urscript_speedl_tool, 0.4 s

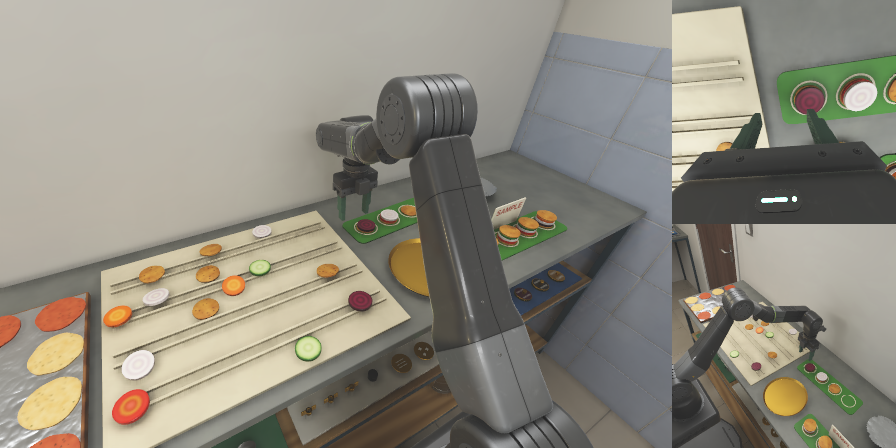R 67 524 759, 2 100 -4, 87 0 49, 65. Base. Camera 601, 2 60 80, 100 -3 0

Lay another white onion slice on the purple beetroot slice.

speedl(in_tool([-0.005, -0.239, 0.000, -0.01, -0.07, 0.00]), a=5)
rq_move(105)
set_base([0.000, 0.000, 0.000])
